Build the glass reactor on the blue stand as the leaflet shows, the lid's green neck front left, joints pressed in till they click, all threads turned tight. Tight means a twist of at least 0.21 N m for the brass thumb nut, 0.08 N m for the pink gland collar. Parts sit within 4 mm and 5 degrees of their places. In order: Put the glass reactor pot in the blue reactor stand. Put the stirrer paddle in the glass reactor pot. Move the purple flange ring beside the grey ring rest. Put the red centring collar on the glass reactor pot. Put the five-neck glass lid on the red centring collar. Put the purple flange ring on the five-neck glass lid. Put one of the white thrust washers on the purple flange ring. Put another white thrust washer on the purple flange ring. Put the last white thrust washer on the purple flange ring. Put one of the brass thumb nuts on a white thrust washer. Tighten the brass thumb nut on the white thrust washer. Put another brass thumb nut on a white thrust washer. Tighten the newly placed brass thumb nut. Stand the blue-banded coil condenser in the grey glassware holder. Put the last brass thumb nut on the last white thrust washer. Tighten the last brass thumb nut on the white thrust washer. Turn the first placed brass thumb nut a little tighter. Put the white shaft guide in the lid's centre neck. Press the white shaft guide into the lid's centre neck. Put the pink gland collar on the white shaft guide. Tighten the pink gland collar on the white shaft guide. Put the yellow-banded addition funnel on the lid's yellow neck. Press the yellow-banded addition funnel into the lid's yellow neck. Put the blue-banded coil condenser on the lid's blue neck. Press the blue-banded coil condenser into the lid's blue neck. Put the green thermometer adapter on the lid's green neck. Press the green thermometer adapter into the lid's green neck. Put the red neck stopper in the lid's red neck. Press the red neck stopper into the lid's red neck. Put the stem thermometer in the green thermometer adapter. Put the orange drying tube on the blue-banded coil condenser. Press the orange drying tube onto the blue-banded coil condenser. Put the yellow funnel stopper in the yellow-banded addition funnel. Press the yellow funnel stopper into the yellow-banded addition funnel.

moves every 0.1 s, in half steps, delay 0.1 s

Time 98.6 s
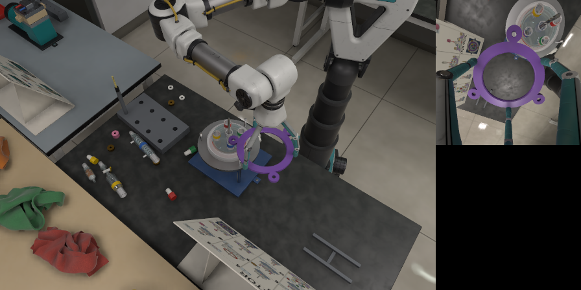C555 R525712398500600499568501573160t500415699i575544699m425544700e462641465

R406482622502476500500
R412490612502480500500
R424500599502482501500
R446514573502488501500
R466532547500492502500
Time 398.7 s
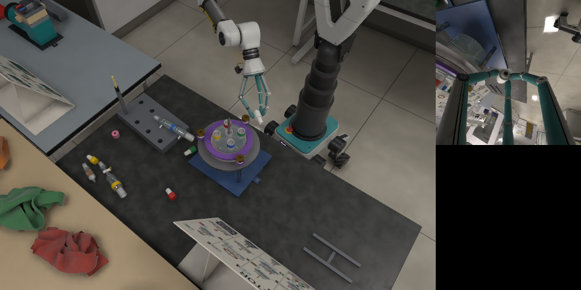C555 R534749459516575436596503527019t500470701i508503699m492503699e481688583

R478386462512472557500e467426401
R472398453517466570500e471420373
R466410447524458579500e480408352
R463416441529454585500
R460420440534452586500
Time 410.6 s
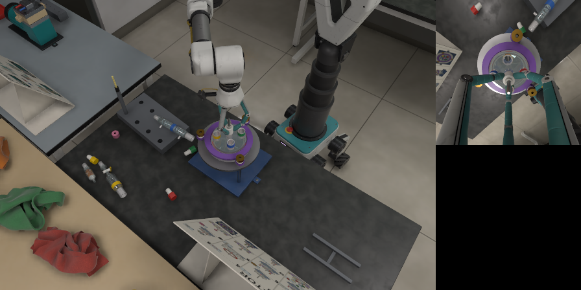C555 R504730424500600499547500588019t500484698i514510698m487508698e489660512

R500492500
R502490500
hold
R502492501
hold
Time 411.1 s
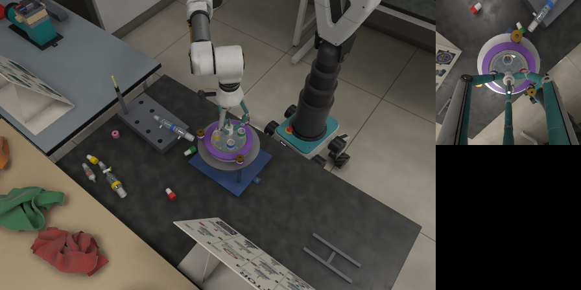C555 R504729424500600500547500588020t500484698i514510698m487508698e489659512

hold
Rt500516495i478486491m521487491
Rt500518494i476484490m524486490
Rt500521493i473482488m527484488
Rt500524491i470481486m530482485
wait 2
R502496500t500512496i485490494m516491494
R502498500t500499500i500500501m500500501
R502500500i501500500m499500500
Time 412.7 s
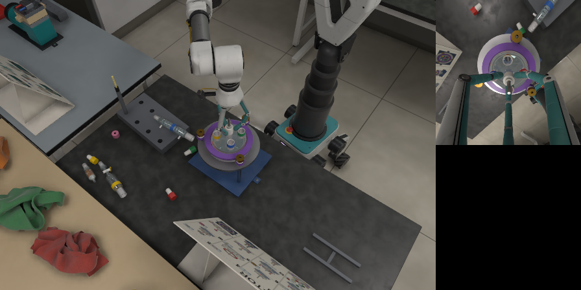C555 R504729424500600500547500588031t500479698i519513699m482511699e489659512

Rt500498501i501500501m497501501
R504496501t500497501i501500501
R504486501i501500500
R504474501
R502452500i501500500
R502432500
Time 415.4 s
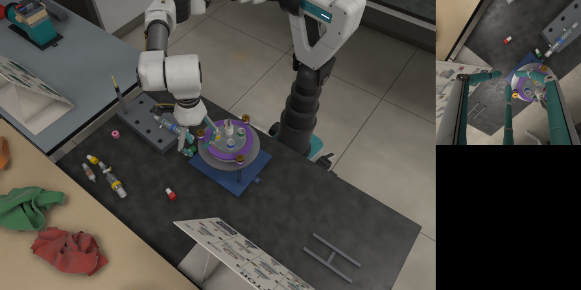C555 R475708390500600500547500588036t500475699i521513700m479512700e462649478

hold
hold
hold
hold
hold
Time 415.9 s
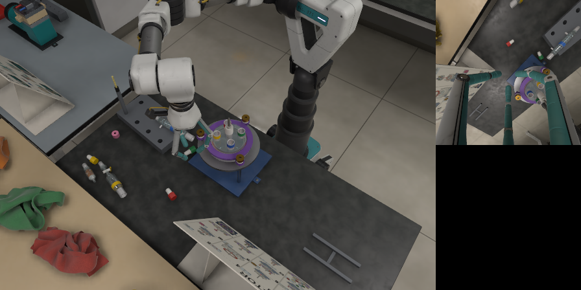C555 R474708389500600500547500588036t500475699i521513700m479512700e461649476

hold
hold
hold
R494504508500496500500
R483512516500490500500
R462528536500480500500
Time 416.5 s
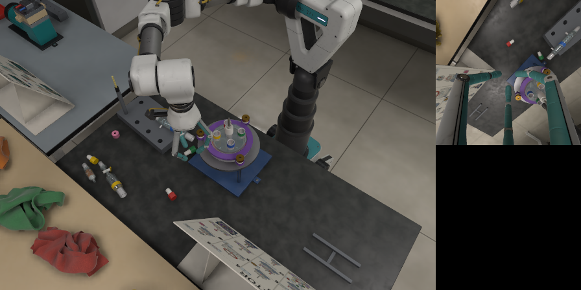C555 R474708389500600500546500589036t500475699i521513700m479512700e460649477

R439544554500470500500
R415560572500460500500
R398570587500452500500
R390578595500446500500
R385582601500442500500
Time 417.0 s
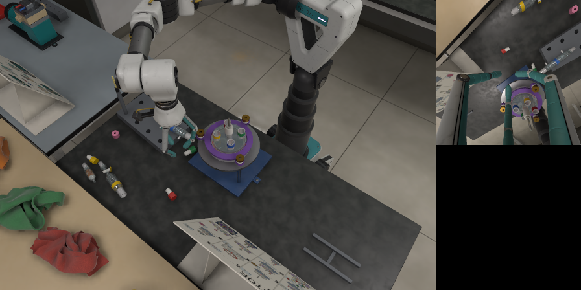C555 R459719401500600500524500597036t500475699i521513700m479512700e452656492

R385584601500442500500
R383584601500442502500
R383584601500442502500
R383582601500442502500
R383582601500442500500
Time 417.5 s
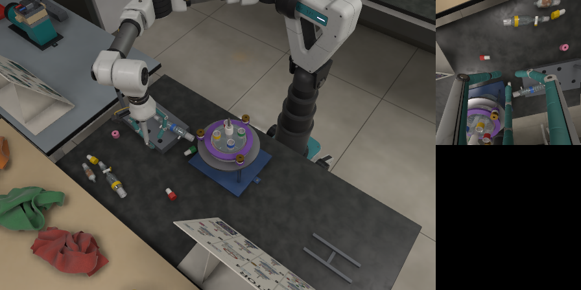C555 R435736421500600500484500599036t500475699i521513700m479512700e447664511

R383582601500442500500
R383582601500442500500
R383584601499442502500
R383584601499442502500
R385582601500444502500
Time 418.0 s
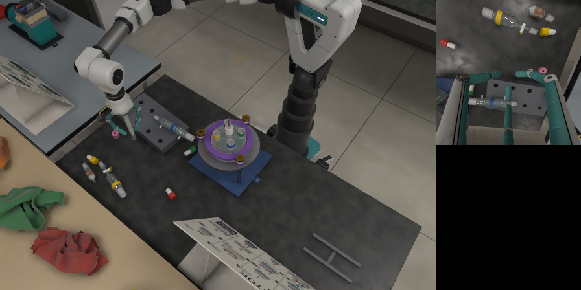C555 R412752440501600500448501585036t500475699i521513700m479512700e446672524

R393574592500448502500
R409566580500454502500
R433550562500464502500
R455540542500476502500
R477532522499486502500
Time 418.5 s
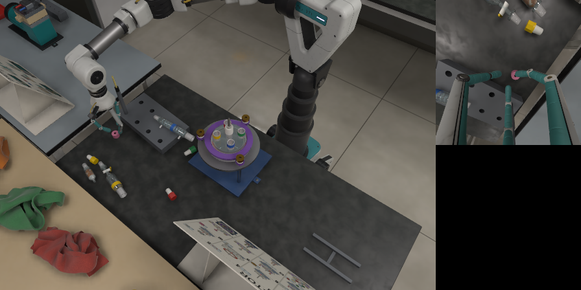C555 R393766457501600500424501565036t500475699i521513700m479512700e447677526

R490528511
R499520504
hold
hold
hold
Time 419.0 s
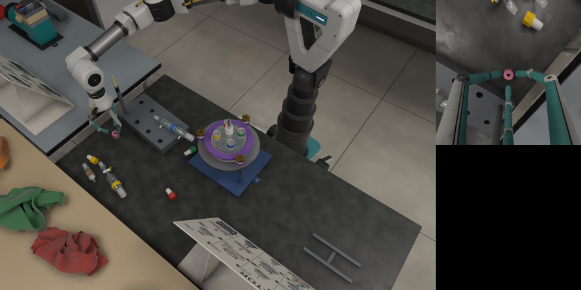C555 R390771459500600500421500561036t500475699i521513700m479512700e447679526

hold
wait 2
R504506499502500500500
R504514499
R504526499
R502532500
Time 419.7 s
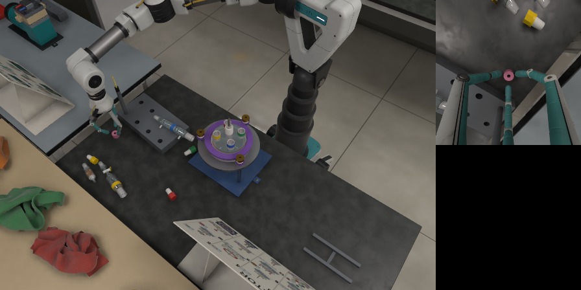C555 R390774458500600500421500561036t500475699i521513700m479512700e447680525

R502532501
R504526499
hold
R502506501
R502500501
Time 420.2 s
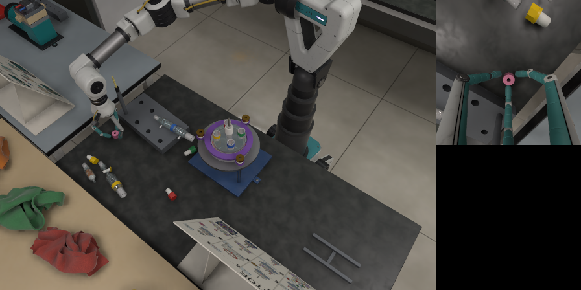C555 R390779458500600500421500561036t500475699i521513700m479512700e448683523

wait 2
Rt500502500i498498500m502499500
Rt500504500i496497500m504497500
Rt500504500i496497500
Rt500504500i496497500m504497500
Rt500504500i496498500m504498500
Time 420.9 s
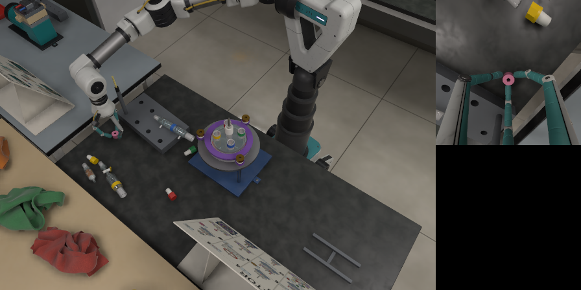C555 R390779459500600500421500561027t500480699i517510700m483509700e448683523

Rt500504500i495498500m505498500
Rt500501500i497498499m503499499
Rt500506498i490494496m510495496
Rt500511496i484491493m516491493
Rt500514495i482490493m518490493
hold
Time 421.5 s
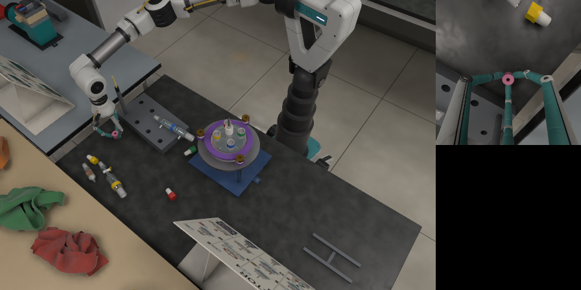C555 R390779459500600500421500561022t500482699i515508699m485509699e448683523

Rt500512496i483491494m517489493
hold
hold
R504486499
R504476499
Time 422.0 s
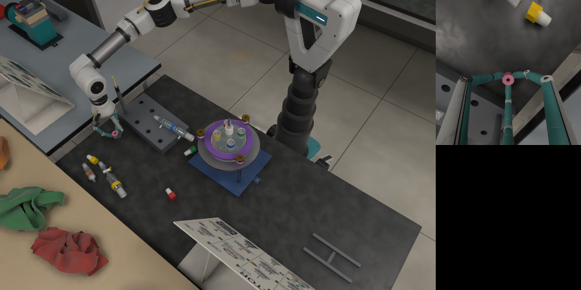C555 R390779459500600500421500561022t500482699i515508699m485509699e448683523

R504464499
R508460500500498502500
R523458494500488500500
R543454489500474500500
R573446480500456500500e495470530
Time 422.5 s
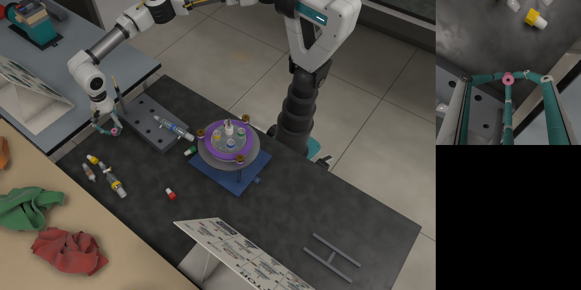C555 R392773458500600500419500559022t500482699i515508699m485509699e447679527

R598436472500440500500
R623424464500426500500
R636418460501418498500
R644414458501412498500
R648412457501410498500i483492494m517488493
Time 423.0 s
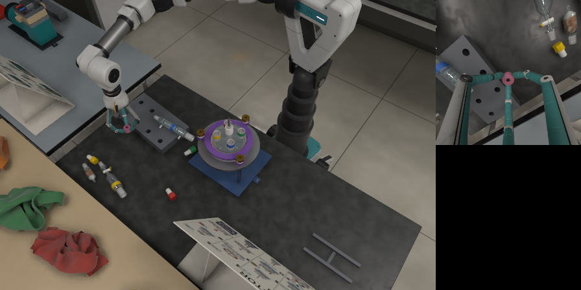C555 R412760452499600500402499519022t500482699i515508699m485509699e446672533

R650410457501410498500
R648410457500410498500
R649412459501410498500
R648412457501410498500
R648412457502410500500e497464455
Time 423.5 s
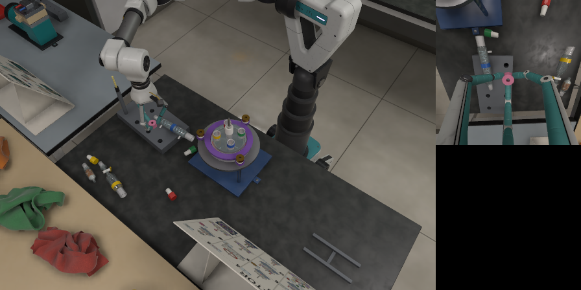C555 R441743443499600500409500458022t500482699i514508699m484508699e446666531

R648412457500410500500e499462447
R648412457502410500500e501462436
R649412459501410498500e503464429
R648412457501410498500e507462420
R646412458501410498500
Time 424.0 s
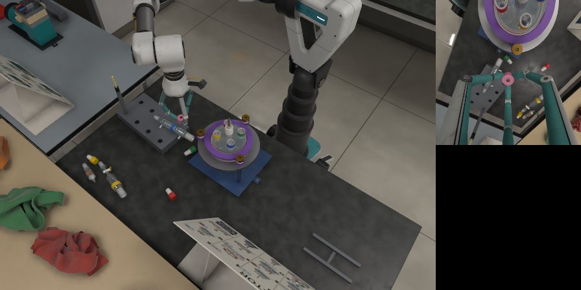C555 R469726435499600500450500413022t500482699i514508699m484508699e446658518

R644414458500412500500
R641418461500414500500
R625428465500424500500
R604440472502436500500
R575460479501454498500
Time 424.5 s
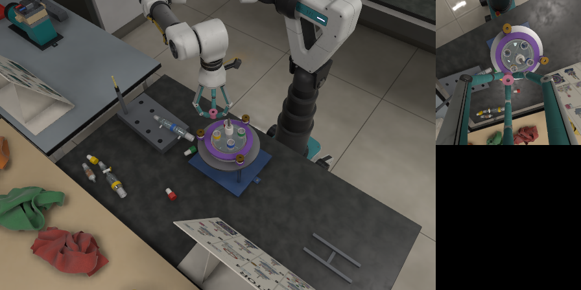C555 R496710427499600500506500400022t500482699i514508699m484508699e450650499

R550480488501470498500
R527500493
R514514497
R506516499
R504510499
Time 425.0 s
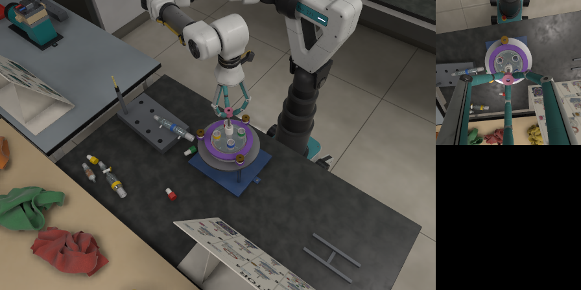C555 R504708425500600501523501403022t500482699i514508699m484508699e452650494

hold
Ri485491494m518490493
hold
hold
hold
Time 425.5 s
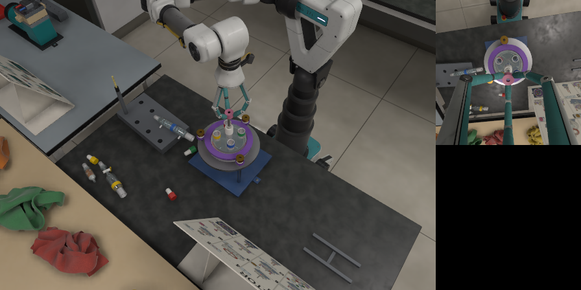C555 R504709424500600500523500403022t500482699i515508699m485509699e452651494

R504502499
R504504499
R504510501
R504512501
R502514501
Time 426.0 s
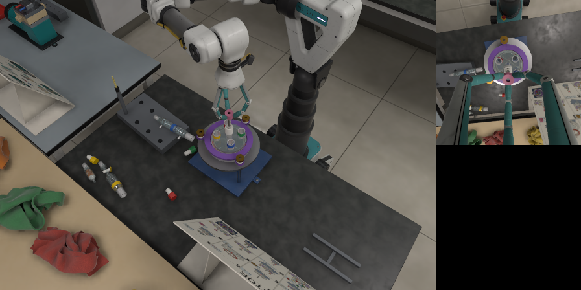C555 R504710424500600500523500403022t500482699i515508699m485509699e452651494

R502514500
R502514500i484492494m517488493
R504512499
R504514499
R504518501
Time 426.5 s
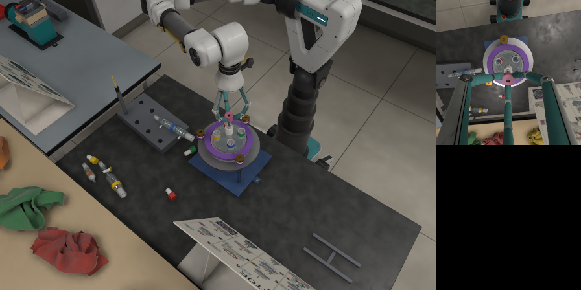C555 R504713424500600501523501403022t500482699i514508699m484508699e452653494

R504528501e498508507
R504534501e496510509
R504536499e497516505
R502532500
R502526500
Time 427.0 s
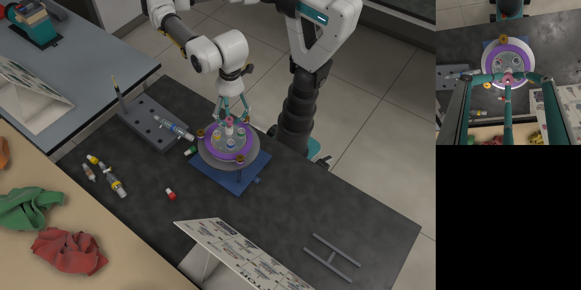C555 R504720424500600501523501403022t500482699i514508699m484508699e451655494

R502518500
R504510501499500502500
hold
hold
R502500500500500500500
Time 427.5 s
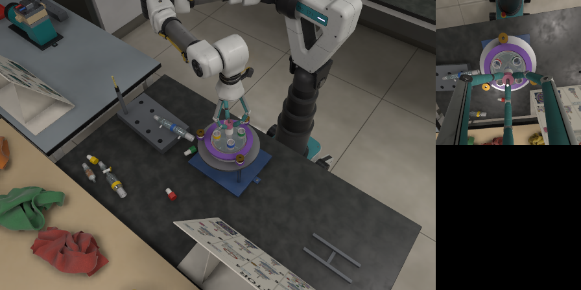C555 R504722425499600500523500403022t500482699i514508699m484508699e451657495

hold
hold
hold
R504500499500504500500
R504500499500522500500
R504500499500548500500
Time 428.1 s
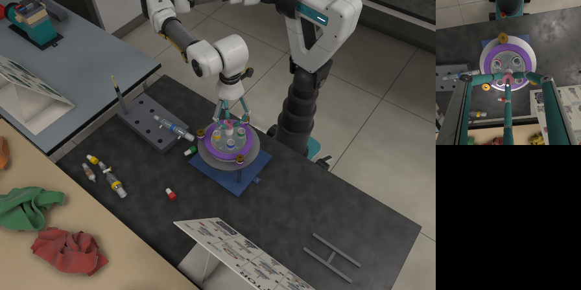C555 R504722425500600500520500402022t500482699i514508699m484508699e451657495

R502500500500584500500
R502500500500616500500
R502500500500638500500
R502500500500648500500e498494507
R502500500500650500500
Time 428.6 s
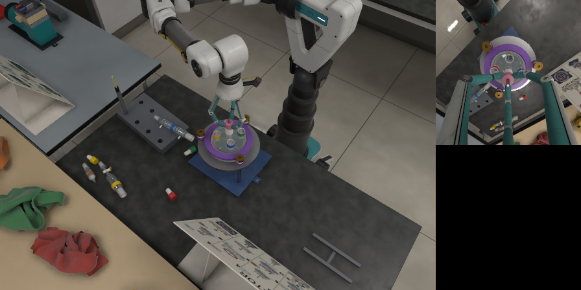C555 R504722424500600500449500414022t500482699i514508699m484508699e451656495

R502500500498650500500
R502500500498650500500e498490509
R502500500498652500500
R502500500500652498500
R502500500500652498500
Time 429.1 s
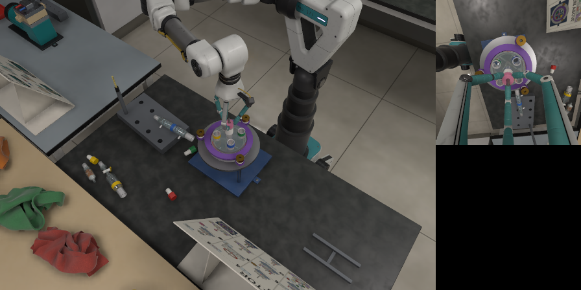C555 R504722424500600500400500498022t500482699i514508699m484508699e451654495

R502500500498650499500e499488511
R502500501498650500500t499512497i485493495m518489493
R502500501498650500500
R502500501500652500500
R502500500500652500500
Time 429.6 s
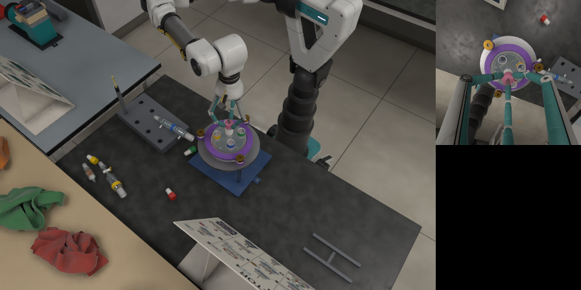C555 R503722425500600499447501585022t500482699i514508699m485508699e451652496

R504500499500652500500e500488502
R504500499500650500500
R504500501500650500500
R504500501500650500500
R504500501500652500500e501486504
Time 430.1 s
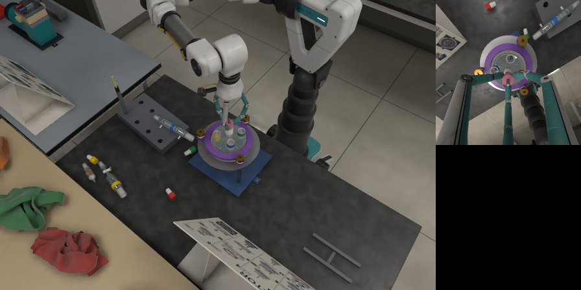C555 R504723425500600500544501590022t500482699i515508699m485508699e451649496

R504500499500652500500
R504500499500652500500
R504500499500650500500
R504500499500650500500e500482502
R504500499500650500500
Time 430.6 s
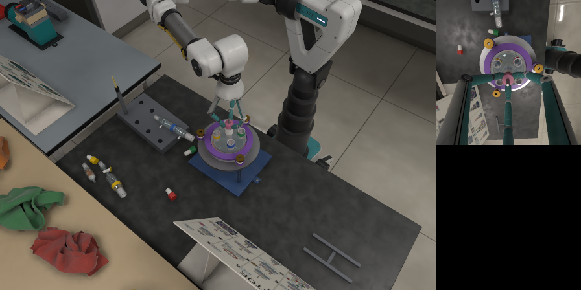C555 R504723425499600500600501509022t500482699i515508699m485508699e452646496

R504500499500648500500
R504500499500630500500
R504500499500604500500
R504500499500566500500
hold
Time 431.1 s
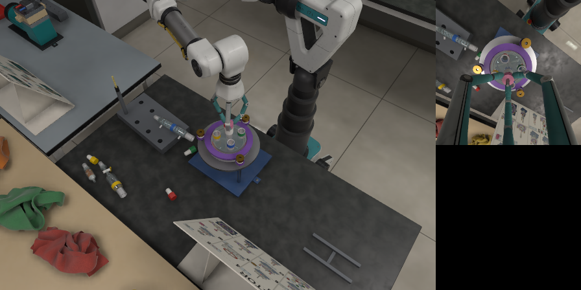C555 R504723425500600500574500433022t500482699i515508699m485508699e452643496

R504500499500514500500
Rt499512496i486493495
hold
hold
R502500500500476500500t499509497i489495497m513491495
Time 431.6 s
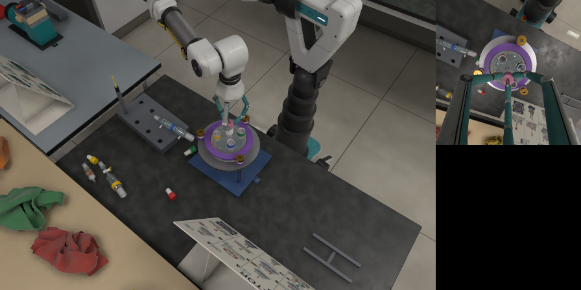C555 R504723425500600500570500428022t500482699i515508699m485508699e453643496

R502498500500448500500t500503499i496498499m505497498
R502498500500410500500t500499500i501500500m500501500
R502498500500382502500t500499500i501501500m499501500e497512503
R502498500500362502500t500499500i502501500m499501500
R502496500500352502500t500498500i502501500m498501500
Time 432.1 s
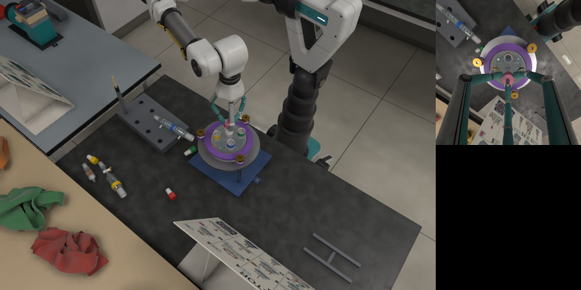C555 R504723425499600500598500478026t500480699i517510699m483509699e452645496

R502496501500348500500t500497500i503500500m498502500
R502496501500346500500t500498500
R502496501500346500500i502501500m498502500e497512505
R504498499500346502500i501502500
R504498499500346502500t500499500
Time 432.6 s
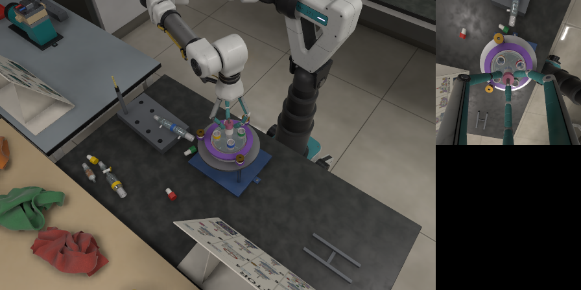C555 R504722425500600500568500573033t500477699i520511699m480511699e452648496

R504500499500346502500i501501500
R502498500500346500500
R502498501502346500500
R502498501502346501500
R504498499500346502500e498512500
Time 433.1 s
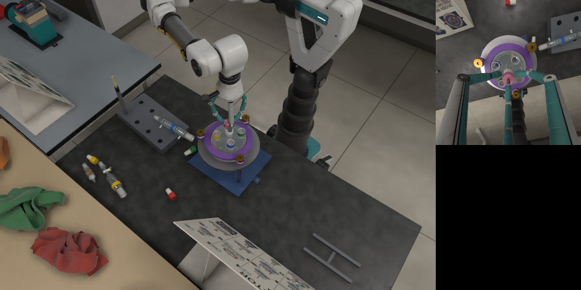C555 R504722425500600500471500596035t500476699i521512700m480512699e451652496

R504498499500348500500
R502498500500348500500
R502498500500346500500
R502498500500346500500e497512505
R504498499500346500500
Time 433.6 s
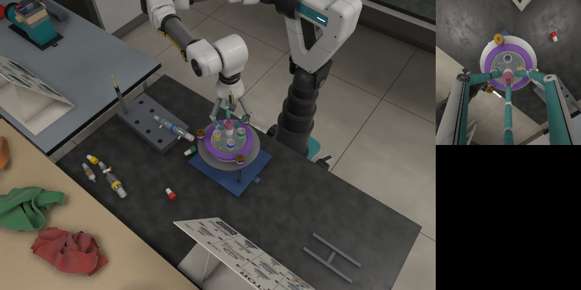C555 R504722425500600500403500524035t500476699i521512700m480512699e451654495

R504498499500346502500
R502498501500346502500
R504498501500346502500e499510502
R502498501502346501500
R502498500502346500500
